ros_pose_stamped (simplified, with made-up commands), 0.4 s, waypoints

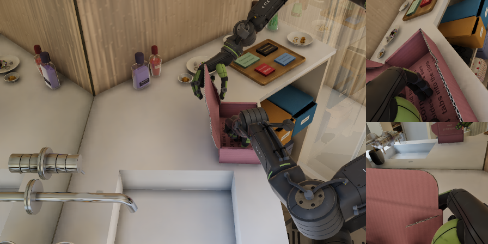R 541 -86 975, -11 70 -71, 99 16 1, 49, tips 16 13 125, 24 77 125, 6 77 125, -10 40 66, -22 39 59. L 433 3 868, 7 0 -100, -20 98 -1, 37, tips 15 -22 124, 24 -75 125, 6 -74 125, -10 -40 65, -21 -39 58. Base. Camera 456 831 1715, 13 -72 -68, -98 -18 0
right_pose: {position: {x: 0.5409, y: -0.0860, z: 0.9748}, orientation: {x: -0.598, y: -0.704, z: -0.251, w: 0.289}}
right_gripper: {position: 0.0488}
right_thumb: {thumb_x: 0.0163, thumb_y: 0.0131, thumb_z: 0.1247}
right_index: {index_x: 0.0236, index_y: 0.0769, index_z: 0.1254}
right_middle: {middle_x: 0.0065, middle_y: 0.0769, middle_z: 0.1253}
right_ring: {ring_x: -0.0097, ring_y: 0.0400, ring_z: 0.0659}
right_little: {little_x: -0.0217, little_y: 0.0393, little_z: 0.0594}
left_pose: {position: {x: 0.4331, y: 0.0030, z: 0.8675}, orientation: {x: -0.103, y: 0.994, z: -0.002, w: 0.036}}
left_gripper: {position: 0.0370}
left_thumb: {thumb_x: 0.0149, thumb_y: -0.0224, thumb_z: 0.1238}
left_index: {index_x: 0.0240, index_y: -0.0746, index_z: 0.1250}
left_middle: {middle_x: 0.0063, middle_y: -0.0741, middle_z: 0.1248}
left_ring: {ring_x: -0.0096, ring_y: -0.0404, ring_z: 0.0649}
left_little: {little_x: -0.0214, little_y: -0.0391, little_z: 0.0582}
base: {forward: 0.0000, left: 0.0000, turn_left: 0.000}

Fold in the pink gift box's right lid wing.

right_pose: {position: {x: 0.5126, y: -0.1303, z: 0.9744}, orientation: {x: -0.596, y: -0.708, z: -0.247, w: 0.286}}
right_gripper: {position: 0.0443}
right_thumb: {thumb_x: 0.0169, thumb_y: 0.0182, thumb_z: 0.1247}
right_ring: {ring_x: -0.0097, ring_y: 0.0400, ring_z: 0.0661}
right_little: {little_x: -0.0207, little_y: 0.0394, little_z: 0.0590}
left_pose: {position: {x: 0.4315, y: 0.0080, z: 0.8517}, orientation: {x: -0.104, y: 0.994, z: 0.004, w: 0.035}}
left_gripper: {position: 0.0387}
left_thumb: {thumb_x: 0.0149, thumb_y: -0.0212, thumb_z: 0.1239}
left_index: {index_x: 0.0240, index_y: -0.0735, index_z: 0.1251}
left_middle: {middle_x: 0.0063, middle_y: -0.0733, middle_z: 0.1248}
left_ring: {ring_x: -0.0097, ring_y: -0.0405, ring_z: 0.0641}
left_little: {little_x: -0.0212, little_y: -0.0391, little_z: 0.0582}
base: {forward: 0.0002, left: 0.0000, turn_left: 0.000}
